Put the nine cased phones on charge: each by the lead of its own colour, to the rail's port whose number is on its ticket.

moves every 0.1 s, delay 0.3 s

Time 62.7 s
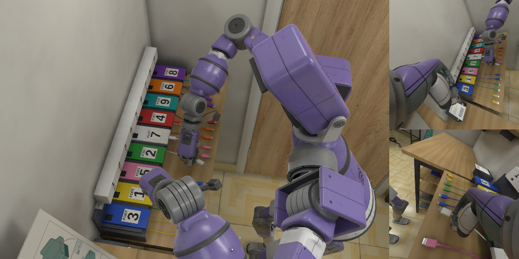C555 R500784428514599497453504412000t517538606i519553608m507544568r490541560e545700505 L483702350500600500558500418004t518467607i518439608m506457574r490460566e534689277

R493472523500531500500m500500502
R494481523500532500500r500500501
R494489523500532500500t501504498i501496498
R494495523500531500500t500505498i501495498
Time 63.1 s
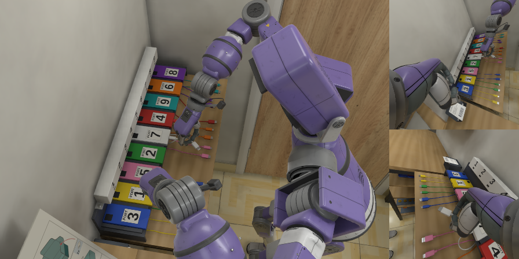C555 R497769438511599491418504443000t518539606i519553607m507544568r490541561e558696512 L483702350500600500558500418004t518467607i518439608m506457574r490460566e534689277

R493498523500531500500t500505497i501495497m500500499r500500499
R493500523500532500500t501506497i501494497e501501500
R494500523500532500500t501507496m500500498r500500498e498499499
R494500522500531500500t501508496i501493496m500500498r500501498e495500498
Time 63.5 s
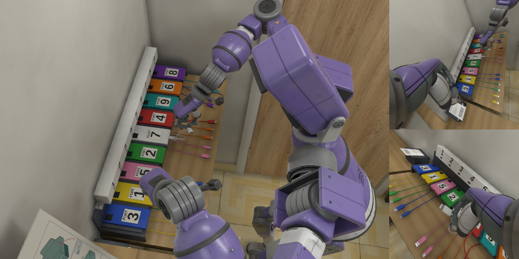C555 R495764447506599488402504481000t518539606i519552607m507544569r490541562e564698514 L483702350500600500558500418004t518467607i518439608m506457574r490460566e534689277

R494501522500531500500m500500498e492501497
R493500522501531501500t501509495i502492495e489501496
R494501522501531501500t501510495i502491495m500500498r500500499e487501495
R494501523501532500500t501509495i502492495m500501497r500501498e484499494
